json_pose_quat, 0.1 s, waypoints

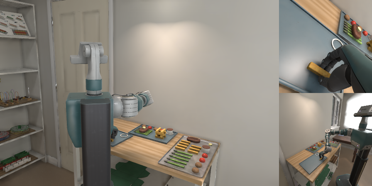R 503 -128 23, 0 2 -100, 62 -79 -1, 13, tips 14 31 124, 24 59 125, 6 59 125, -10 42 57, -22 41 52. Base. Camera -922 28 691, 95 -24 -22, -24 -97 3
{"arm": {"position": [0.503, -0.128, 0.023], "rotation": [0.008, -0.946, -0.325, -0.002], "gripper": 0.013, "thumb": [0.014, 0.031, 0.124], "index": [0.024, 0.059, 0.125], "middle": [0.006, 0.059, 0.125], "ring": [-0.010, 0.042, 0.057], "little": [-0.022, 0.041, 0.052]}, "base": [0.000, 0.000, 0.000]}

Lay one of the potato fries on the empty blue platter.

{"arm": {"position": [0.503, -0.127, 0.023], "gripper": 0.000, "thumb": [0.015, 0.032, 0.124], "index": [0.024, 0.058, 0.125], "middle": [0.006, 0.058, 0.125], "ring": [-0.010, 0.041, 0.058], "little": [-0.021, 0.040, 0.053]}, "base": [0.000, 0.000, -0.001]}
